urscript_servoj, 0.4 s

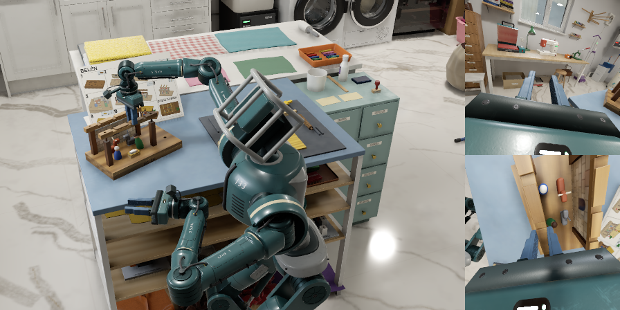R joints -18 127 12 76 -54 90 -37, 426 -514 188, 0 0 -100, 54 -84 0, 19. L joints 84 28 -91 137 -6 -94 -92, 455 13 187, 97 -26 0, -26 -97 -1, 30. Torso joints 314. Base. Camera 407 1334 1225, -17 -82 -55, -98 20 0
servoj([-0.3163, 2.2173, 0.2083, 1.3183, -0.9403, 1.5701, -0.6476]) # right
rq_move(210) # right
servoj([1.4648, 0.4887, -1.5795, 2.3876, -0.1133, -1.6370, -1.6116]) # left
rq_move(184) # left
set_torso([0.314])
set_base([0.000, 0.000, 0.0000])

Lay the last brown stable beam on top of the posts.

servoj([-0.3139, 2.2064, 0.2002, 1.3358, -0.9484, 1.5552, -0.6410]) # right
rq_move(254) # right
